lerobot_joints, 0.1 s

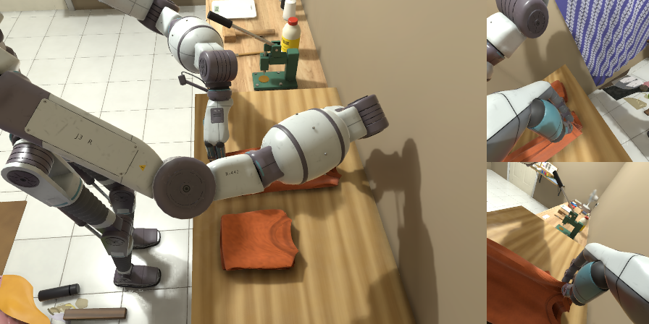R joints 61 19 -49 57 82 -77 -68, 781 -60 109, -1 -1 -100, 0 100 -1, 0, tips 23 51 152, 30 70 154, 5 67 153. L joints 44 30 -61 114 62 -68 -25, 452 -80 106, 1 0 -100, 0 100 0, 0, tips 20 -54 151, 29 -71 155, 6 -63 152. Torso joints 569. Base. Camera 486 -731 922, 4 60 -80, 100 -7 0
{"right_j1.pos": 61.3, "right_j2.pos": 18.9, "right_j3.pos": -49.5, "right_j4.pos": 57.4, "right_j5.pos": 81.6, "right_j6.pos": -76.8, "right_j7.pos": -67.8, "right_grip.pos": 0, "right_thumb_x.pos": 23.0, "right_thumb_y.pos": 50.8, "right_thumb_z.pos": 151.7, "right_index_x.pos": 30.4, "right_index_y.pos": 70.1, "right_index_z.pos": 154.3, "right_middle_x.pos": 5.3, "right_middle_y.pos": 67.2, "right_middle_z.pos": 153.0, "left_j1.pos": 43.6, "left_j2.pos": 30.3, "left_j3.pos": -61.3, "left_j4.pos": 113.6, "left_j5.pos": 62.1, "left_j6.pos": -68.3, "left_j7.pos": -24.7, "left_grip.pos": 0, "left_thumb_x.pos": 20.2, "left_thumb_y.pos": -53.6, "left_thumb_z.pos": 151.2, "left_index_x.pos": 29.3, "left_index_y.pos": -70.9, "left_index_z.pos": 154.7, "left_middle_x.pos": 5.9, "left_middle_y.pos": -63.1, "left_middle_z.pos": 151.7, "t1.pos": 568.6, "forward.pos": 0.0, "left.pos": 0.0, "turn_left.pos": 0.0}

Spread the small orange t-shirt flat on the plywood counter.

{"right_j1.pos": 61.5, "right_j2.pos": 19.9, "right_j3.pos": -49.0, "right_j4.pos": 58.3, "right_j5.pos": 81.9, "right_j6.pos": -77.7, "right_j7.pos": -67.7, "right_grip.pos": 0, "right_thumb_x.pos": 24.6, "right_thumb_y.pos": 76.0, "right_thumb_z.pos": 140.5, "right_index_x.pos": 28.9, "right_index_y.pos": 51.9, "right_index_z.pos": 146.8, "right_middle_x.pos": 6.6, "right_middle_y.pos": 60.9, "right_middle_z.pos": 150.2, "left_j1.pos": 44.4, "left_j2.pos": 29.0, "left_j3.pos": -61.5, "left_j4.pos": 113.7, "left_j5.pos": 61.7, "left_j6.pos": -69.3, "left_j7.pos": -23.3, "left_grip.pos": 0, "left_thumb_x.pos": 25.0, "left_thumb_y.pos": -76.8, "left_thumb_z.pos": 141.0, "left_index_x.pos": 28.9, "left_index_y.pos": -50.3, "left_index_z.pos": 146.4, "left_middle_x.pos": 6.7, "left_middle_y.pos": -59.3, "left_middle_z.pos": 149.7, "t1.pos": 568.5, "forward.pos": 0.2, "left.pos": 0.0, "turn_left.pos": 0.0}
